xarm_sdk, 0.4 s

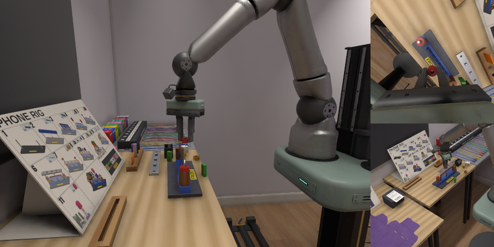R 490 24 954, 0 0 -100, 86 -51 0, 24. Base. Camera 548 654 1129, -9 -98 -20, -100 9 -1
arm.set_servo_cartesian([489.8, 23.8, 953.8, -180.0, -0.1, 59.0])
arm.set_gripper_position(187)
base.move(0.0, 0.0, 0.0)

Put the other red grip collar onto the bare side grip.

arm.set_servo_cartesian([497.6, -71.9, 952.1, -179.9, -0.1, 47.7])
arm.set_gripper_position(0)
base.move(0.0, 0.1, 0.0)
